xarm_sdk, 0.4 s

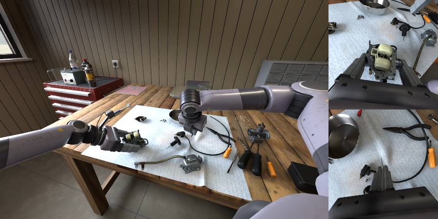R 456 -360 69, 25 -42 -87, -89 -45 -4, 3. L 549 -106 41, 3 -82 -57, -100 -3 0, 81. Camera 139 -43 403, 78 -41 -47, -47 -88 0
right.set_servo_cartesian([456.0, -360.4, 69.0, -177.4, -28.9, -64.3])
right.set_gripper_position(27)
left.set_servo_cartesian([549.2, -105.9, 40.8, -179.7, -55.0, -88.4])
left.set_gripper_position(736)

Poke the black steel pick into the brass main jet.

right.set_servo_cartesian([478.3, -317.8, 115.6, -169.4, -1.6, -71.9])
right.set_gripper_position(45)
left.set_servo_cartesian([549.3, -105.9, 40.7, -179.6, -55.0, -88.4])
left.set_gripper_position(642)
